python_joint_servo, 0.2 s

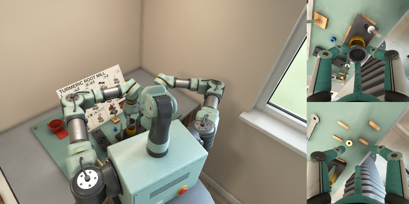R joints 82 57 -86 111 -130 108 2, 454 -304 102, 0 0 -100, -96 -29 1, 69, tips 0 -43 146, 37 21 147, -37 22 147. L joints 93 -2 -94 88 -120 104 -47, 437 -108 135, 0 0 -100, -25 -97 0, 49, tips 0 31 146, 29 -17 146, -29 -17 146. Torso joints 374. Base. Camera -275 223 986, 62 -41 -67, -50 -86 6
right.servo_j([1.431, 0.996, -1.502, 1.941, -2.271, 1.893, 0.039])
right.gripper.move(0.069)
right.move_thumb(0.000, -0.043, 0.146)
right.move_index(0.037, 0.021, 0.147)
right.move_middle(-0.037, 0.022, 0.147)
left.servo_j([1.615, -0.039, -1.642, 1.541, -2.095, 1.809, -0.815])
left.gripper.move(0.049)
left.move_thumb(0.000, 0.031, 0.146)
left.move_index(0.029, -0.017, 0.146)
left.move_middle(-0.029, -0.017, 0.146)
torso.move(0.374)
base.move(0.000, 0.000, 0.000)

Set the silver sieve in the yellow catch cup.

right.servo_j([1.433, 0.997, -1.501, 1.941, -2.269, 1.894, 0.037])
right.move_thumb(0.000, -0.042, 0.146)
right.move_index(0.037, 0.022, 0.147)
left.servo_j([1.590, -0.038, -1.655, 1.544, -2.113, 1.786, -0.800])
left.gripper.move(0.034)
left.move_thumb(0.000, 0.021, 0.143)
left.move_index(0.015, -0.009, 0.142)
left.move_middle(-0.015, -0.009, 0.142)
